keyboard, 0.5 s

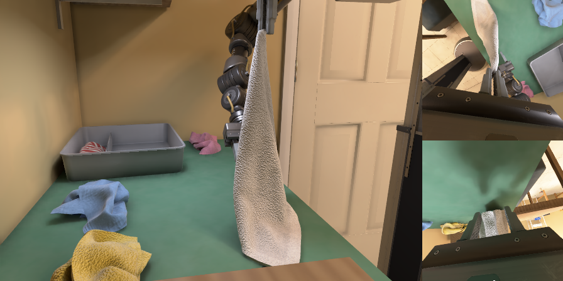R 104 240 723, 13 67 -73, 98 0 18, 51. L 113 -75 666, 0 100 0, -82 0 57, 6. Base. Camera 301, 0 24 97, 100 0 0

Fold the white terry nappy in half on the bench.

R> d7 f7 s18 L> x2
